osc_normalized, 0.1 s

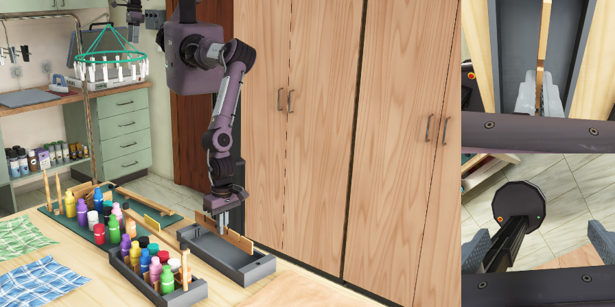R 222 -282 566, 12 6 -99, 2 -100 -6, 110. L 173 687 98, 0 -1 -100, 95 32 0, 5. Base. Camera 636 1920 827, -35 -87 -34, -93 37 0

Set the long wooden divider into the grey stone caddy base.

[0.000, 0.000, 0.000, 0.000, 0.000, 0.000, -1.00, -0.006, 0.013, -0.013, 0.006, 0.002, 0.000, 0.99, 0.000, 0.000, 0.000]
